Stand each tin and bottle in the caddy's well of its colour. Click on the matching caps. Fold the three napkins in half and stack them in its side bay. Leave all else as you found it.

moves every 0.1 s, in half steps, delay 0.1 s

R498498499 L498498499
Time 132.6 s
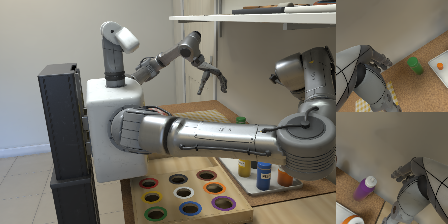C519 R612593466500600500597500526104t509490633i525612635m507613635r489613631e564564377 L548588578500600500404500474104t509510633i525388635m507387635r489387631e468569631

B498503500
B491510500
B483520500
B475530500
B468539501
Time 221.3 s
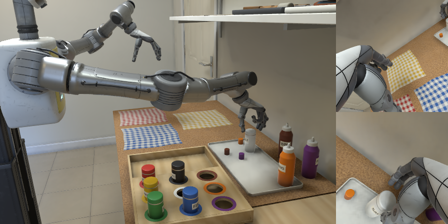C519 R582617532500600500597500526059t512513634i526588636m507588635r489544571e497555463 L471550607500600500404500473104t509510633i525388635m507387635r489387631e391532659

R497526497
R497522497
R497512497
hold
hold
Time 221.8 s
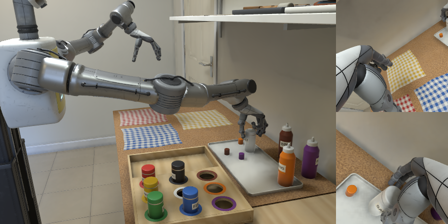C519 R582623532500600500597500526058t513514634i526588636m507588635r489544571e496558464 L471551607500600500404500473104t509510633i525388635m507387635r489387631e391532659

hold
hold
hold
R496496495
hold
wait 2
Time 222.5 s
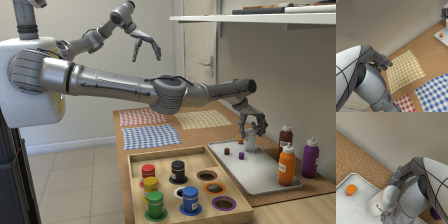C519 R582623532500600500597500526058t513514634i526588636m507588635r489544571e497558463 L471550607500600500404500473104t509510633i525388635m507387635r489387631e391532659

Rt501503500i500497500m500496500
Rt501505500i500495500m500495500
Ri500495500m500495500
Rt501504501i500495500m500495500
Rt501504501i500494500m500495500
Rt501504500i500494500m500495500
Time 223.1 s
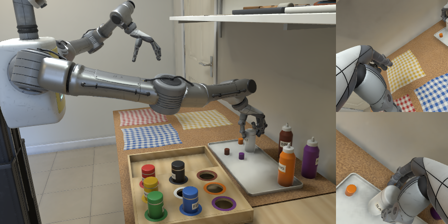C519 R582623532500600500597500526046t513519634i526582636m507581635r489544571e497558463 L471550607500600500404500473104t509510633i525388635m506387635r489387631e391532659

Rt501505500i500494500m500495500
Rt500499500i500494500m500495500
Ri500498500m500495500
Rt501507499i500497499m500498499
Rt502519496i499494498m499496498r500500497
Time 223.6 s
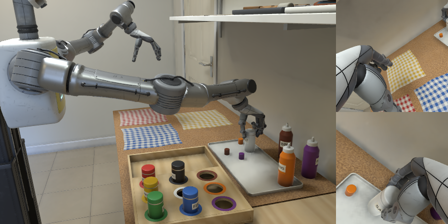C519 R582623532500600500597500526040t513519635i526575636m507574636r489544571e497558463 L471550607500600500404500473104t509510633i525388635m506387635r489387631e391532659

Rt503527494i499490497m499493497
Rt502525494i498488497m499490497r500500497
Rt502524494i498486496m500489496r500500497
Rt502523494r500500497
Rt502523494i498486497r500500497
Rt502524494r500501497
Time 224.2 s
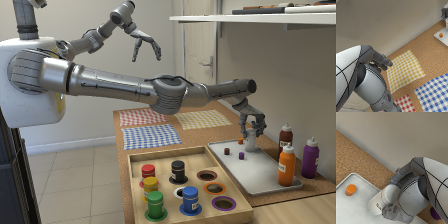C519 R582623532500600500597500526036t514523634i526576635m506575635r489544566e497558463 L471550607500600500404500473104t509510633i525388635m506387635r489387631e391532659

R495490497t502524494m500490497r500501497
R497480497t502524494r500501497
R497462497t502524494e503492503
R498442499t502524494r500501498
R494434495t501524494
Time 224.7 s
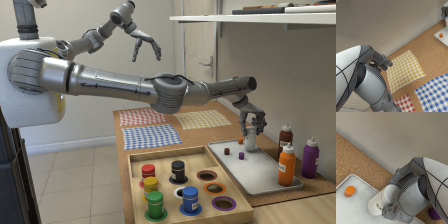C519 R582619532501600500597499526036t514523634i526576636m507575635r489545562e497557462 L471551607500600500404500473104t509510633i525388635m507387635r489387631e391532659

R490432488t501524494r499501499
R483444478t501524494
R477458465t501524494
R466476449t501524494
R454490434t501524494
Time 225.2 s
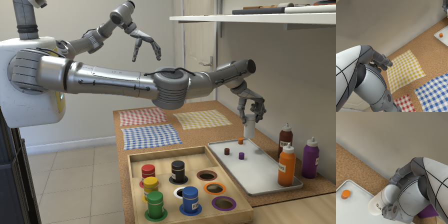C519 R579605528501600500597499526036t514523634i526576636m507575635r488546560e499551453 L471551607500600500404500473104t509510633i525388635m506387635r489387631e391532659

R446498422t501524494
R442500415t501524494e484510403
R439498414t501524494e478510404
R437500414t501524494e472506406
R439500414t501524494e470498411
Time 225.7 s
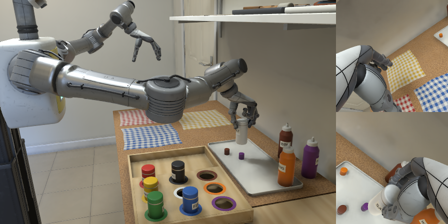C519 R566604509502600500597498526036t514523634i526576636m507575635r488546560e495552426 L471550606500600500404500473104t509510633i525388635m506387635r489387631e391532659

R438500412t501524494e463498409
R438500412t501524494
R439500414t501524494
R440498416t501524494
R439498414t501524494
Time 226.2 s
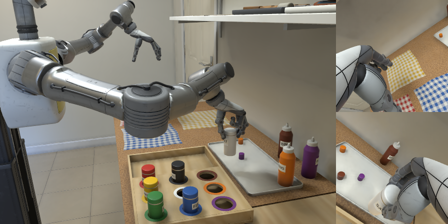C519 R550604486502600500597498526036t514523634i526576636m507575635r488546560e485551401 L471550606500600500404500473104t509510633i525388635m506387635r489387631e391532659

R438500412t501524494
R437500414t501524494
R434500417t501524494
R429498421t500524494
R424500427t500524494
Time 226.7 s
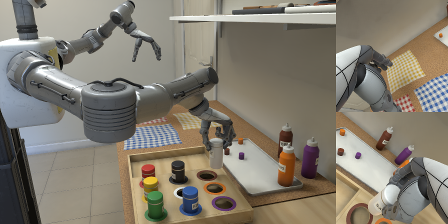C519 R535604464501600500597499526036t514523634i526576636m507575635r488546560e468543380 L471550606500600500404500473104t509510633i525388635m507387635r489387631e391532659

R420500434t500524494
R418500443t500524494
R425500451t500524494
R438508460t500524494
R454520472t500524494
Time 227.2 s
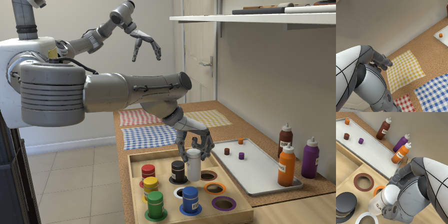C519 R515604448501600500597499526036t514523634i526576636m507575635r488546560e450529367 L471550606500600500404500473104t509510633i525388635m507387635r489387631e391532659

R472526481t500524494
R485526492t500524494
R495518497t500524494
R498508501t500524494
Rt500524494
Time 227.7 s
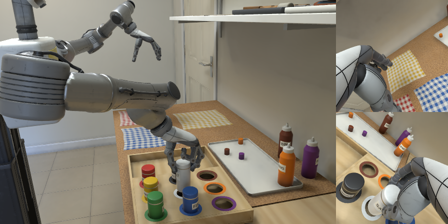C519 R508610444501600500597499526036t514523634i526576636m507575635r488546560e445527365 L471550606500600500404500473104t509510633i525388635m507387635r489387631e391532659

Rt500524494
Rt500524494
Rt500524494
Rt500524494
R499498502t500524494
Rt500524494
Rt499524494
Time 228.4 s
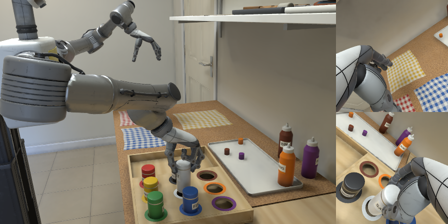C519 R508611444500600500597500526036t514523634i526576636m507575635r488546560e446528365 L471550606500600500404500473104t509510633i525388635m507387635r489387631e391532659

Rt499524494
Rt499524494
Rt499524494
R498500499t499524494
R498504499502500499500t499524494
R497506497504500499500t499524494
R495506497503500497500t499524494
R496504499t499524494
R498504501t499524494
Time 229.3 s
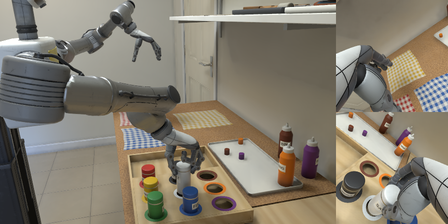C519 R508612444501600502597498526036t514523634i526576636m507575635r488546560e445528365 L471550606500600500404500473104t509510633i525388635m507387635r489387631e391532659

R498504501t499524494
R498504501t499524494i498486496
R498504499t499524494
R498506499t499524494
R498506499t499524494
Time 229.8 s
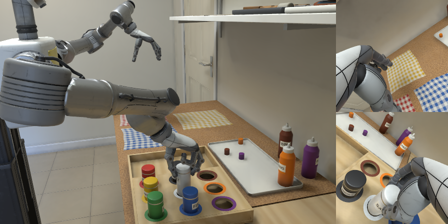C519 R508614444502600502596498526036t514523634i526575636m507575635r488546560e445529365 L471550606500600500404500473104t509510633i525388635m506387635r489387631e391532659

R498506501t499524494
R498508501t499524494
R498508501t499524494
R498508501t499524494
R498508501t499524494
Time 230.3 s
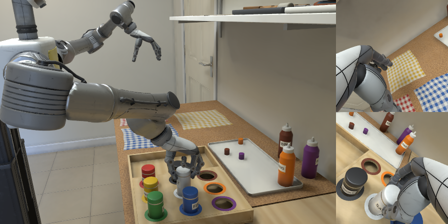C519 R508616444502600502597498526036t514523634i526575636m507575635r488546560e446531365 L471550606500600500404500473104t509510633i525388635m507387635r489387631e391532659

R496508499t498524494
R496508499t498524494
R498508501t498524494
R498510501t498524494
R498510501t498524494
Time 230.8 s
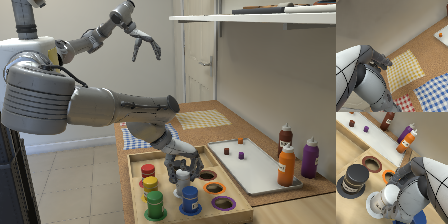C519 R508619444502600502596498526036t514523634i526575636m507575635r488546560e446533365 L471550606500600500404500473104t509510633i525388635m507387635r489387631e391532659

R498508499t498524494
R498506499t498524494
Rt498524494
R498502501t498524494m501491497
R499502502t498524494
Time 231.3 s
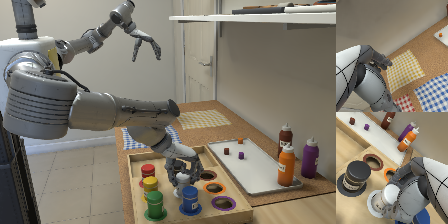C519 R508622443502600502596498526036t514523634i526575636m507575635r488546560e446534365 L471550606500600500404500473104t509510633i525388635m506387635r489387631e391532659

R498502501t498524494
R498504501t498524494
Rt498524494
R498498499t498524494
Rt498524494
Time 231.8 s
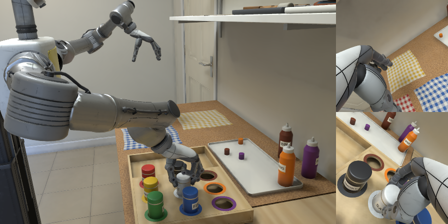C519 R508622444502600502596498526036t514523634i526575635m508575635r488546560e447535365 L471550606500600500404500473104t509510633i525388635m506387635r489387631e391532659

Rt498524494
Rt498524494
Rt498524494
Rt498524494
Rt498520495i498488497m500492498
Rt499509498i499495499m500497499
Rt500499500i500501500m500501500
hold
Ri500501500
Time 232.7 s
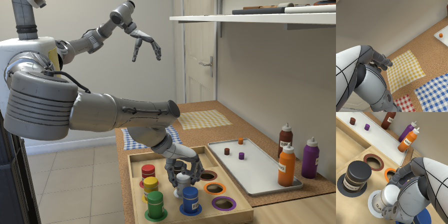C519 R508622444502600502597498526038t514522634i526576636m508576635r488546560e447535365 L471550606500600500404500473104t509510633i525388635m507387635r489387631e391532659

Rt500499500m500501500
Rt500498500i500502500m500502500
Rt499495500i500507500m500507500r500499502
Rt499493500i499510500m500510500r500499506
Rm499509500r501497507
Rt500497500r501498507
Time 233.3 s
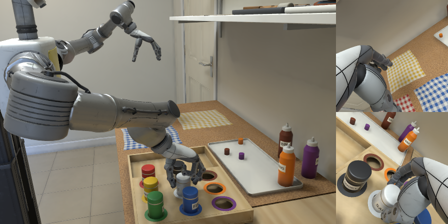C519 R508622444502600502597498526054t513515634i526586636m508585635r488545564e447535365 L471550606500600500404500473104t509510633i525388635m507387635r489387631e391532659

Rr501499505
Rr500500503
Rt500501500
Rr500500501
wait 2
R498488501
R498474501
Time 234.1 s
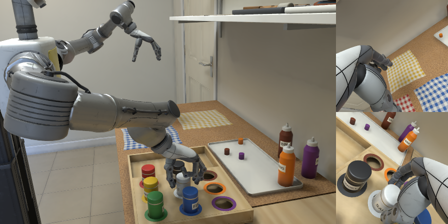C519 R508622444502600502596498526058t513514634i526588636m507588635r490543571e447535365 L471550606500600500404500473104t509510633i525388635m506387635r489387631e391532659

R498456501499500502500
R498440501
R506430505499500502500
R514430511499500502500t500501500i500498500m500498500
R527438519499504502500t500504500
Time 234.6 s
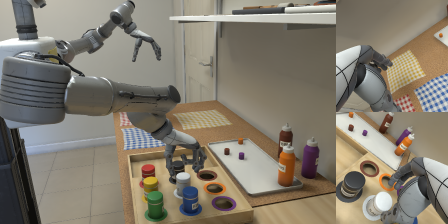C519 R509610444500600501597499526058t513514634i526588636m507588635r490543571e445527365 L471550606500600500404500473104t509510633i525388635m507387635r489387631e391532659

R537446527500508500500t500501500i500499500
R545454531500510500500t500503500i500499500m500498500
R544462529500508500500t500507499i500496499m500496499r500501498
R532474522500506500500t500501500i500499500m500499500r499500500
R519482515499504498500r500500501
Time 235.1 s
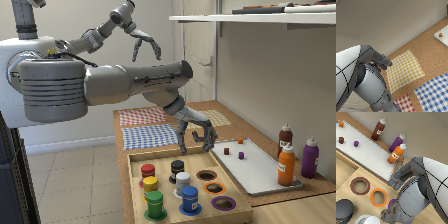C519 R518597450499600501598501520050t513518634i526585635m507585635r489543571e453530369 L471550606500600500404500473104t509510633i525388635m506387635r489387631e391532659

Ri500501500
R501494502
Rt500499500
hold
B501500500
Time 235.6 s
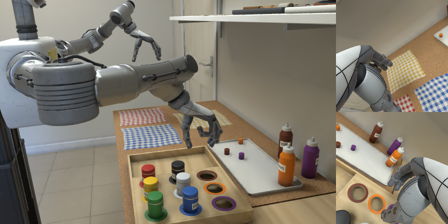C519 R521594452500600501598500518051t513517634i526585635m507585635r489543572e456531370 L471550606500600500404500473104t509510633i525388635m507387635r489387631e391532659

B507499500
B519497500
B531495500
B541493500
B546492500
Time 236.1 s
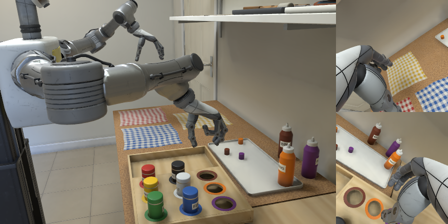C519 R530594454500600501598500518051t513517634i526585635m507585635r489543572e468531372 L479550607500600500404500473104t509510633i525388635m506387635r489387631e403532660

B547492499
R493496498 B541493499
B532495500
B520497500
hold
